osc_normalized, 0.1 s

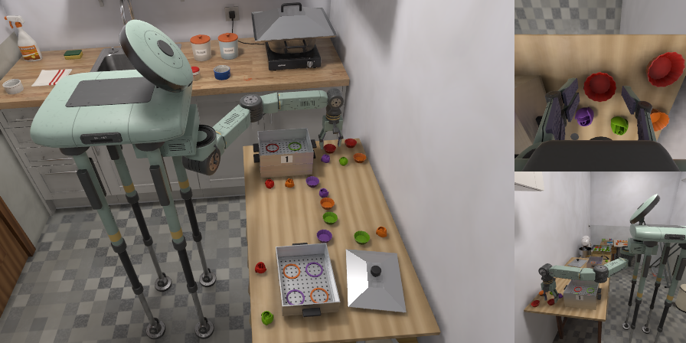R 783 329 163, 0 0 -100, 100 1 0, 72. Base. Camera 429 -1138 1311, 0 75 -66, 100 -4 -4

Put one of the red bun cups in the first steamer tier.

[-0.003, -0.004, -0.032, 0.000, 0.000, 0.000, -0.09, 0.000, 0.000, 0.000]
